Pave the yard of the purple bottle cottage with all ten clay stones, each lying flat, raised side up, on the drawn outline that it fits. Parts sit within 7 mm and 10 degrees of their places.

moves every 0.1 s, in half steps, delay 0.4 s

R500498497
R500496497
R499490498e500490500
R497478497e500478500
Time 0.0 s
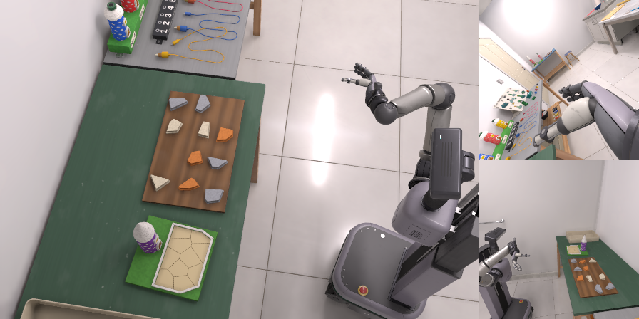C564 R588843501419509558558526577081t513490603i518589604m503590605r489590602e668862491

R497466497e500464500
R499454496e500454500
R500442497e500448500
R500432497e499442496
R500434497e499442496
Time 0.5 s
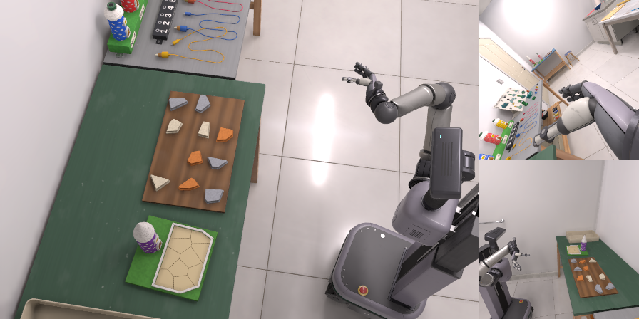C564 R588841502419509558558526577081t513490603i518589604m503590605r489590602e668861491

R499438496e499444498
R499442498e500446500
R499446498e500446500
R499446498e500446500
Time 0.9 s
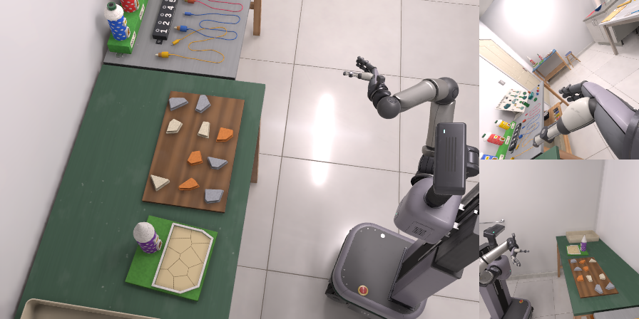C564 R588833501419509558558526577081t513490603i518589604m503590605r489590602e668853491

R499444496e500446500
R499444496e500446500
R499446496e500446500
R499444498e500446500
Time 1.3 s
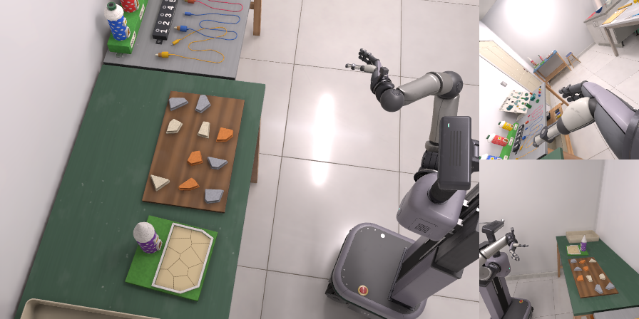C564 R588823501419509558558526577081t513490603i518589604m503590605r489590602e668844490

R499446498e500446500
R499446498e501446502
R499446496e501446502
R499444496e500446500
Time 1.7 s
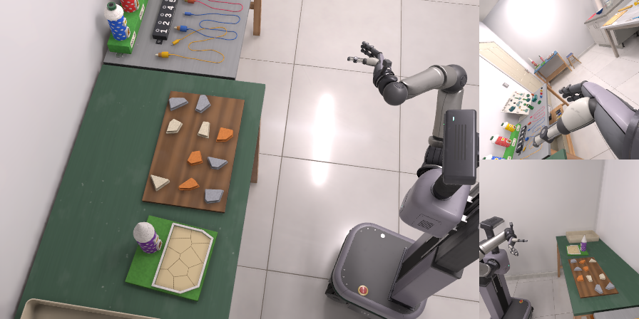C564 R588814501419509558558526577081t513490603i518589604m503590605r489590602e668835490

R499444496e500446500
R500446497e500446500
R500444497e500446500
R500446497e500446500
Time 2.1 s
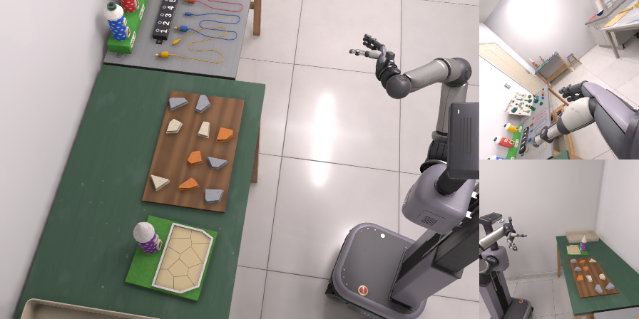C564 R588806501419509558558526577081t513490603i518589604m503590605r489590602e668826490

R497444497e500446500
R497446497e500446500
R497446497e500446500
R499454496e501448504
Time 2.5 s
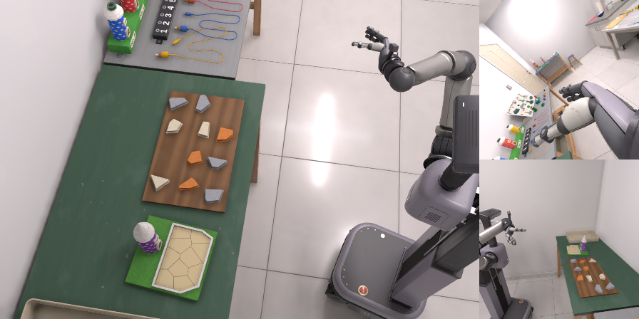C564 R588797501419509558558526577081t513490603i518589604m503590605r489590602e668818490

R500462497e502456506
R500476497e501470504
hold
hold
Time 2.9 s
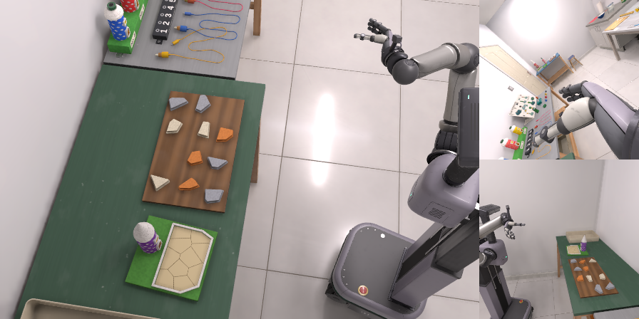C564 R588788501419509558558526577081t513490603i518589604m503590605r489590602e668809490

hold
hold
B502499504
B506498512
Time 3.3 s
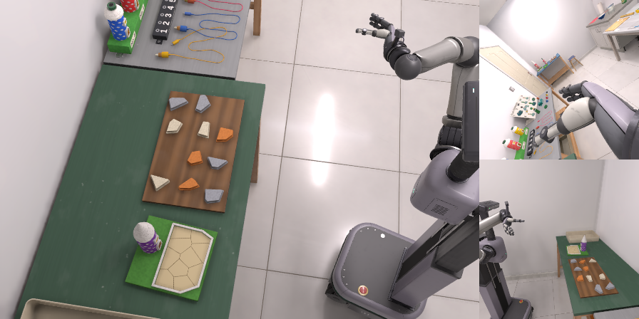C564 R588783501419509558558526577081t513490603i518589604m503590605r489590602e668803491

B511497521
B515496530
B520495539
B524494548
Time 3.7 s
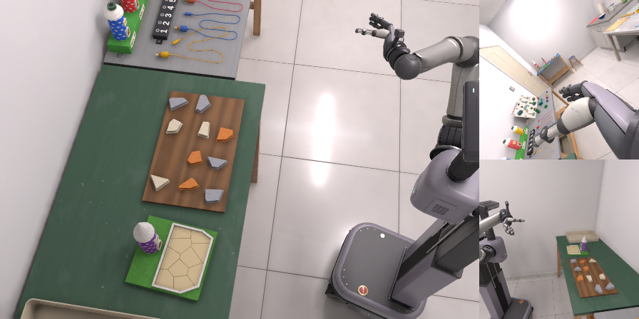C564 R588783501418509557557526578081t513490603i518589604m503590605r489590602e668803491

B528494555
B531493562
B534493568
B536492574
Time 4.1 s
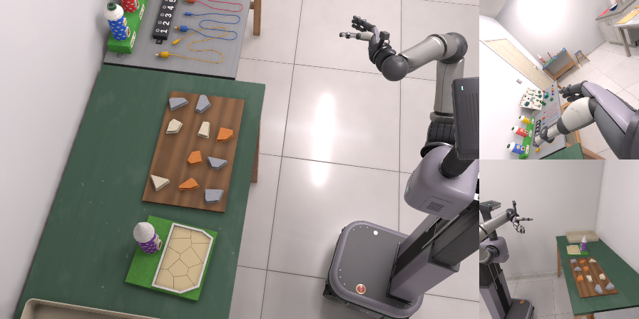C564 R573783497413509549550526583081t513490603i518589604m503590605r489590602e656803495

B539492578
B541491581
B542491582
B542491584
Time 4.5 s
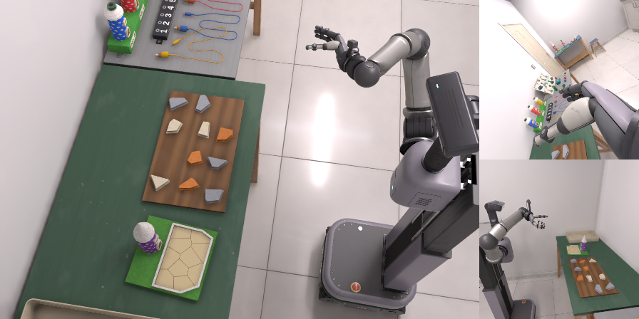C564 R545783486406509532533526591081t513490603i518589604m503590605r489590602e628803499

B542491584
B541491583
B540492581
B539492578
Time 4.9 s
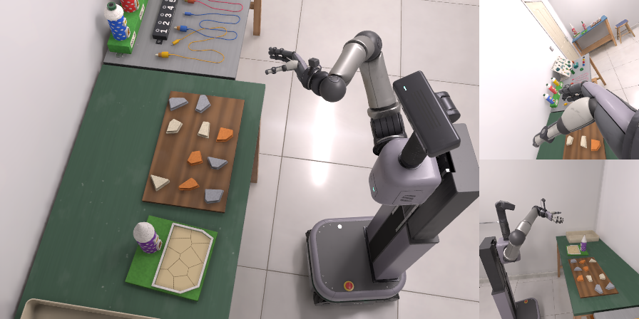C564 R513783465401509509511526596081t513490603i518589604m503590605r489590602e592803497

B537492573
B534492568
B531493562
B528494556
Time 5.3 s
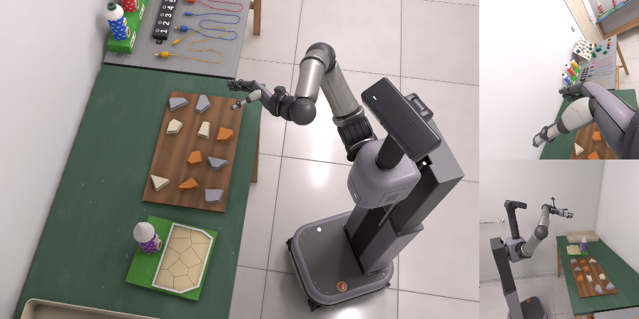C564 R488783435402509485487526596081t513490603i518589604m503590605r489590602e556803485

B524494548
B520495540
B515496531
B511497522
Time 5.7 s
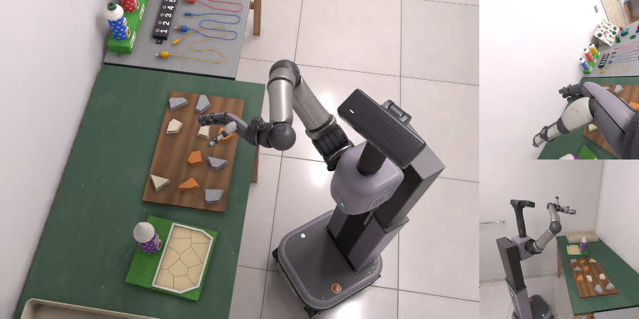C564 R472783408406509466469526591081t513490603i518589604m503590605r489590602e529803470

B506498513
hold
hold
hold
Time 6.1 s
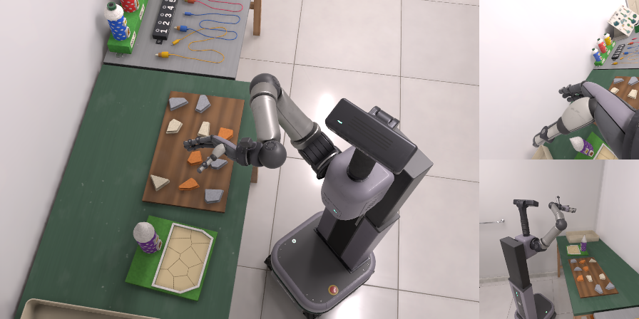C564 R466783391411509456459526588081t513490603i518589604m503590605r489590602e514803458

hold
hold
hold
Rm500497500
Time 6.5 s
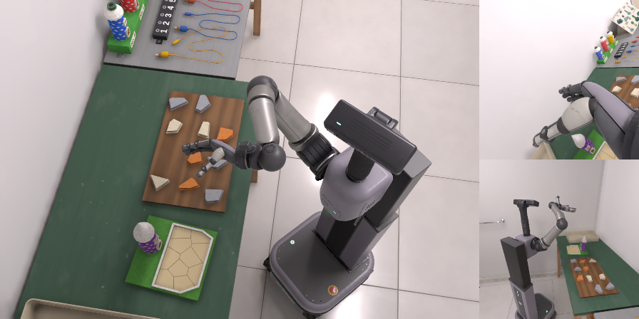C564 R466783389411509454458526587081t513490603i518589604m503590605r489590602e512803455

Ri498500500m500480498r500487501
Ri496500500m501457483r500463494
Ri495500500m502453463r502447471
Rm501470463r502459456
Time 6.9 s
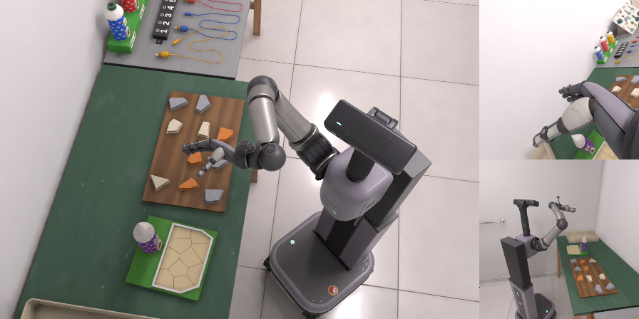C564 R466783389411509454458526587081t513490603i518589604m503590605r489590602e512803456

Rm501489477r502482463
Rr501496482
Rm500499495r500499494
Rr500500496
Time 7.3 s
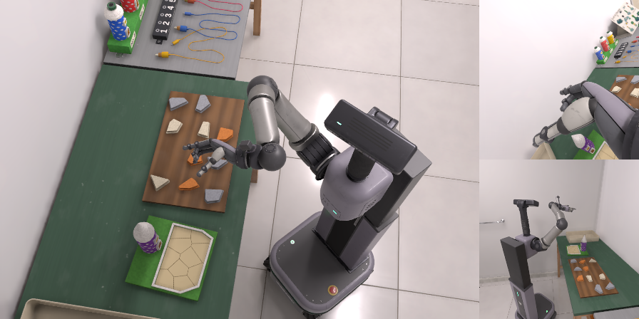C564 R466783389411509454458526587063t513490603i514588604m504542580r490543586e512803456

R502502496
R497508490503500500500
R488522482507498499500e501498494
R476538471513496500500e501496492
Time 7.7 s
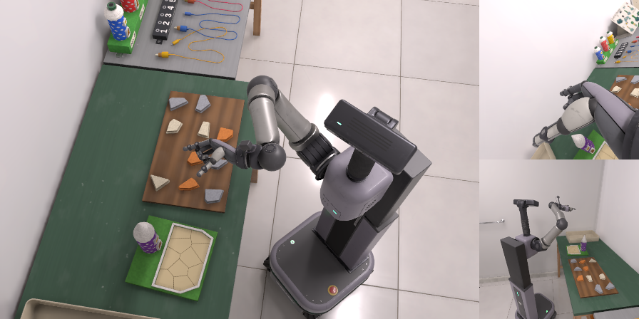C564 R466783389411509454458526587060t513489603i513587604m505537564r492533558e512803456

R464558462519496498500e501494489
R455580457523494497500e500494484
R446602456528494493500e499494480
R437622461531492490500e501494479
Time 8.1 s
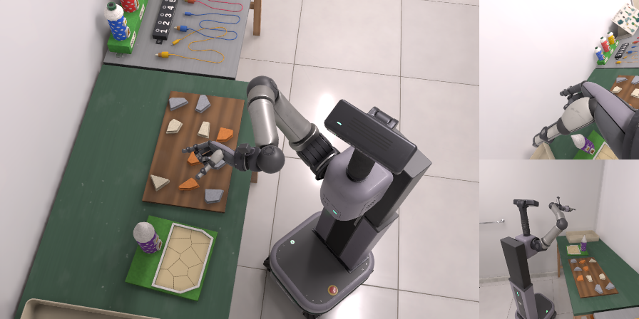C564 R465785388412510454458524587060t513489603i513587604m505537562r491534556e512803455

R432644470535492486500e501492476
R429662489536494484500e501492476
R428680510536494478500e501492476
R429690537535496474500e503492475
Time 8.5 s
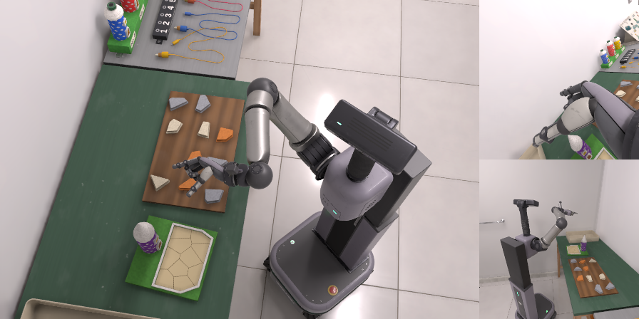C564 R457799381413518453455514588060t513489603i513587604m505537562r491534556e512802453

R437698565533500468500e504490476
R446696596532504463500e504490476
R459690624528510462500e505490478
R474676648525514461500e508490478
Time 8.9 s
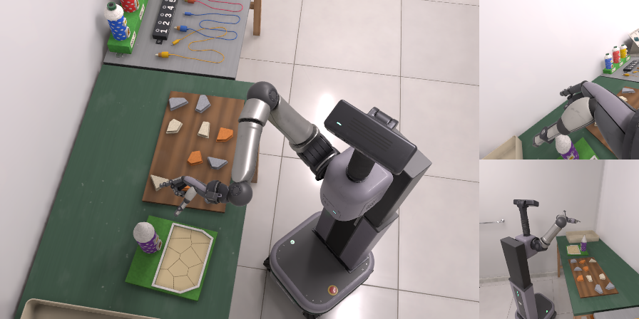C564 R445826380418535456453500588060t513489603i513587604m505537562r491534556e512801449

R490660668520518461500e509490480
R508640680515522462500e512490483
R523616686512528464500e512490483
R536594683507530468500e513490484
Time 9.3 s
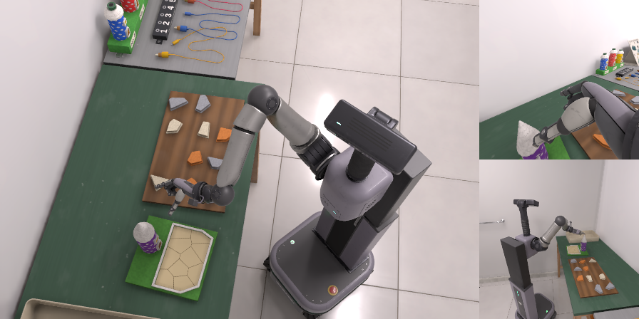C564 R436859395426557465454494588060t513489603i513587604m505537562r491534556e512799445

R544572674506532472500e513490484
R551554660501530476500e511490486
R553538640500530482500e511492488
R552526620499528486500e510492490
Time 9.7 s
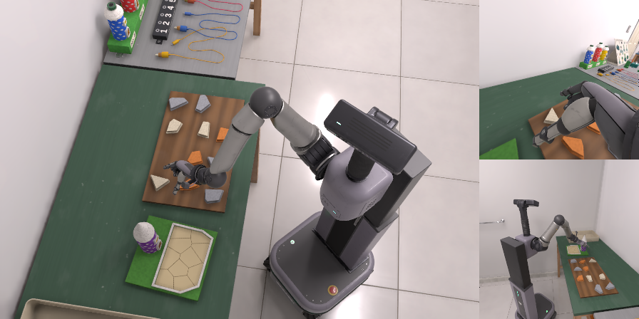C564 R437882424436574479463495593060t513489603i513587604m505537562r491534556e514798442

R547516596498524488500e508494491
R540510574498518491500e506496492
R528504550499514493500e505496493
R518502529500508497500e502500496
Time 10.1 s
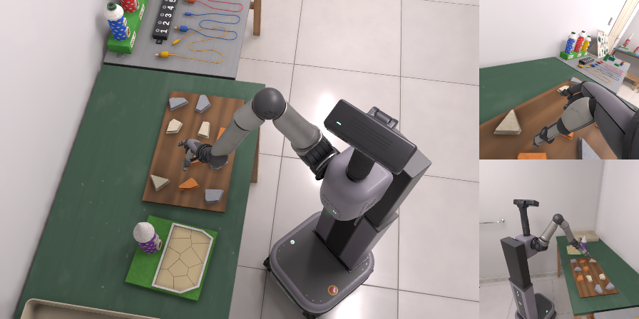C564 R445892450444582489479498598060t513489603i513587604m505537562r491534556e516796440

hold
hold
hold
hold
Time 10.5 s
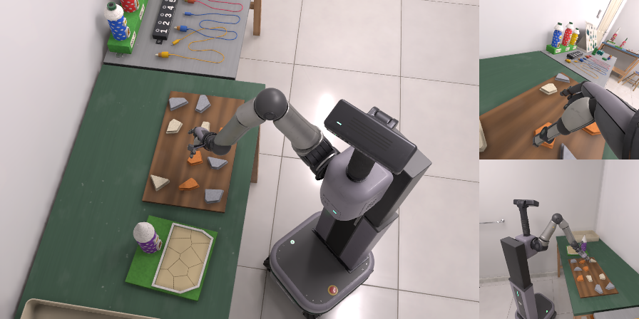C564 R451894463447585494489500599060t513489603i512587604m505537562r491534556e517795439

hold
hold
R502498496
R502496496
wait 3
R502506499t500504501i500496501e493504495
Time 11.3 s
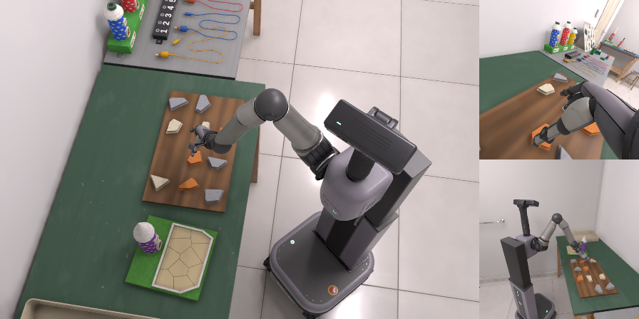C564 R451894464447585495490500599060t513489603i513587604m505537562r491534556e518795439

R503518497t500512501i500488501e483510488
R503546495t500512501i500488501e460526489
R506574492t500505501i500497500e441542504
R505594493t500517500i501488500m500500498r500500498
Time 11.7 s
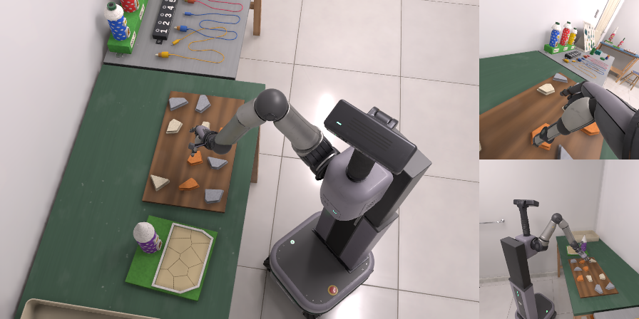C564 R451894463447585495490500599060t513490603i513587604m505537562r491534556e518795438

R503598495t500503500i500500499m501500500r501500500
R503578497t501514500i501487500m500500499r500500499
R503550497t500496499i500504499m500500501r500500501
R503524497
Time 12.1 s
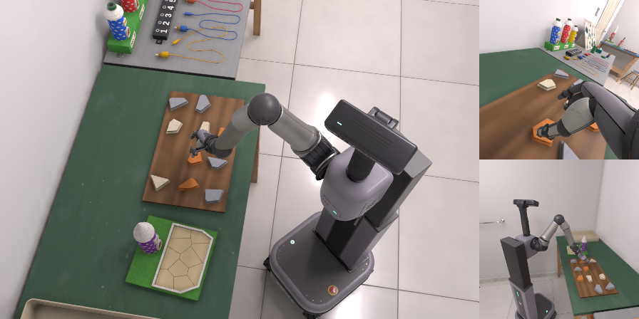C564 R452902463447585495490500599044t513500605i513576606m505537562r491534556e513798437

hold
R503502497
hold
hold
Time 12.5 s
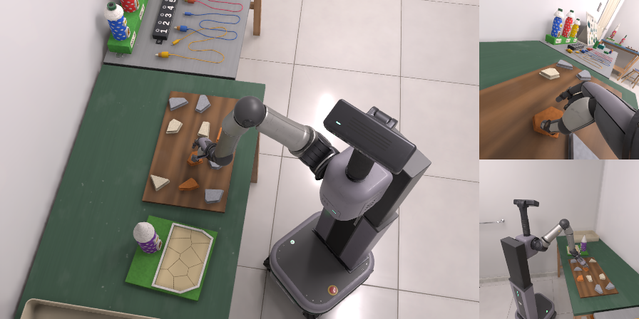C564 R452914463447585495490500599031t513509605i513569606m505537562r492534555e503808441

hold
R502504499
R503512500
R503520500
R500524500t500505500i500495500
R500522500t500506500
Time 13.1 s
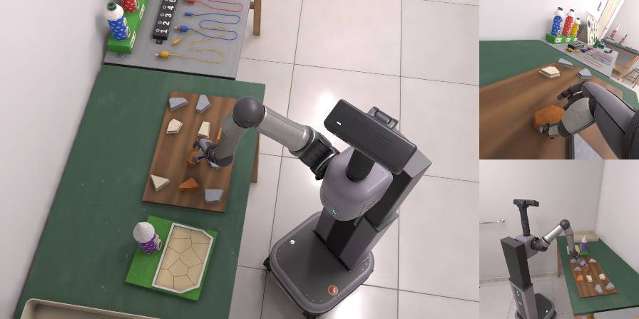C564 R452915462447585495490500599038t513505604i513574605m505537562r492534556e502809441

R502516499t500506500i500495500
Rt500505500i500495500
Rt500504500i500495500
R502500499t500502500i500497500
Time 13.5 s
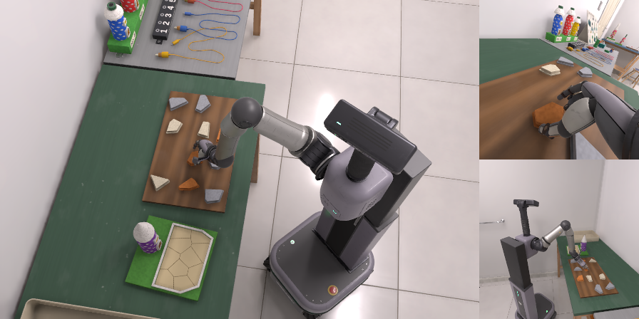C564 R452918462447585495490500599037t513505604i513573605m505537562r492534556e500811442

Rt500506500i500493500m500500498r500500498
Rt500508499i500492499m500500497
R502500499t500509499i500491499r500500497
R502496499t500509499m500500497
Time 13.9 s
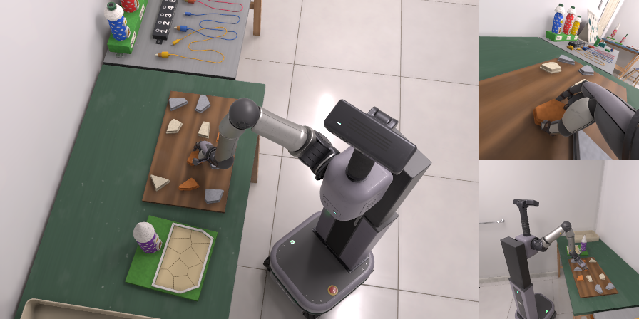C564 R452920462447585495490500599030t513510604i513568605m505537562r492534556e499813442

R502488499r500500498
R503474497500498500500m500500497r500500498
R502460493500496500500r500500498
R505450481500486500500
R505446462501474502500m500500498r500500498
R508450444500464500500
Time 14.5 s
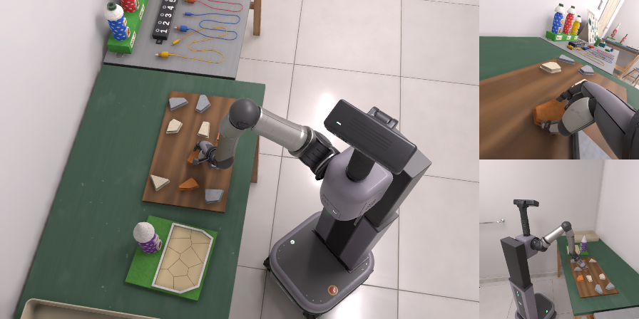C564 R452919462447585495490500599028t513511604i512567605m505537558r492534552e499813442

R509460426500456500500
R508472416500450500500m500501498r500501498
R508484408500448500500
R505492408500446500500
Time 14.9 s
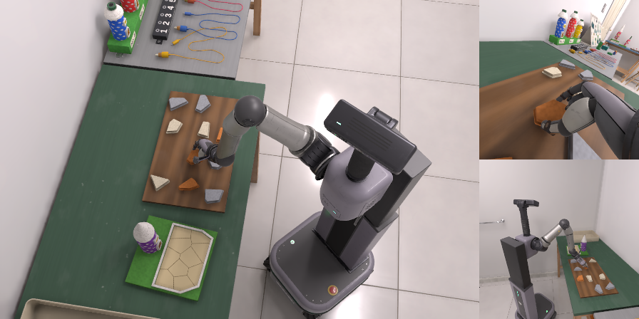C564 R453913460448585491483500599028t513511604i512567605m505537556r492534550e504807441

R504496407500446500500
R502498408498446501500
R501498406498448501500
R499498408498448501500
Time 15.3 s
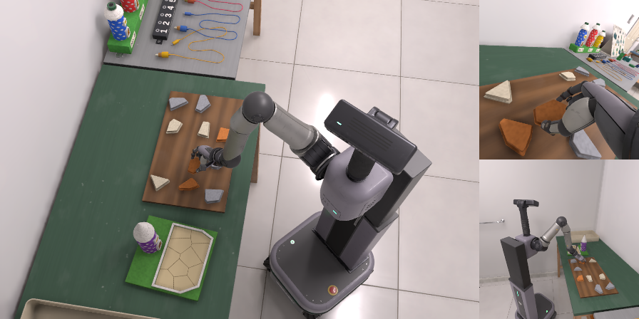C564 R454907447452585478459500591029t513511604i512567605m505538554r492535548e509802441

R497498407500448500500
R494498407500446500500
R494498407500446500500
R492498408500446500500
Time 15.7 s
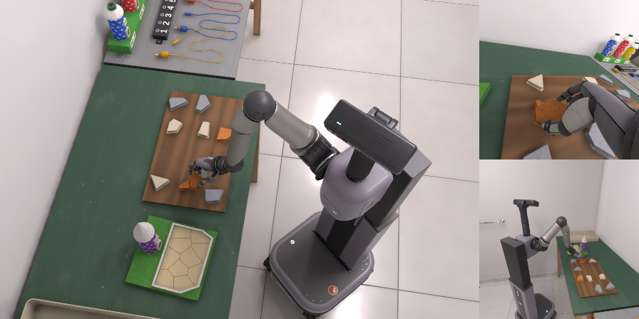C564 R454907432460585465434500575029t513511604i512567605m505538553r492535547e509802443

R491498407500448500500t499509499i502491499r500501500
R489498408500448500500
R487498408498448501500
R484498407498448501500
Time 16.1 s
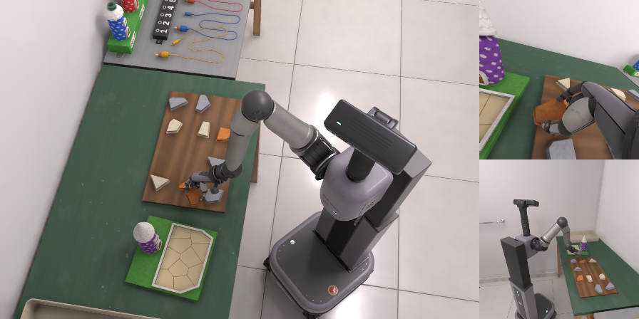C564 R454907416472585455415500552029t513511604i512567605m505538553r492535547e508803443

R484498407498446501500
R481498407500446500500
R480498406500446500500
R478498407500448500500
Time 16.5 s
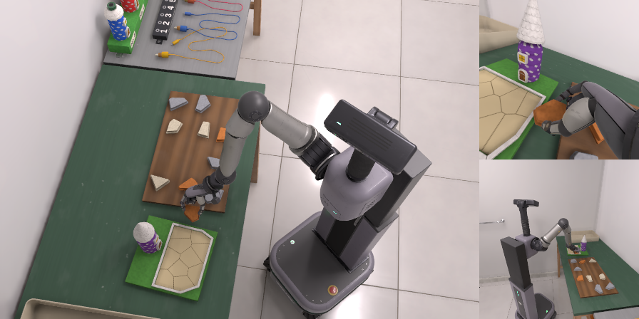C564 R452907401487585449403500525029t512511604i514567605m505538553r492536547e505806444

R477498405500448500500
R475500407500448500500t502509499i500492499
R474502405498448501500
R472508409498448501500
